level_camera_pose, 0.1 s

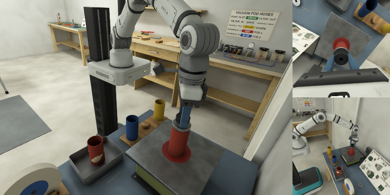R 124 285 381, 0 100 -1, 12 1 99, 40. Base. Camera 549, 2 50 87, 100 -5 0
R531571345500600499512501599040 B500500500

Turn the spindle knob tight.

R531571345501600500559500581031
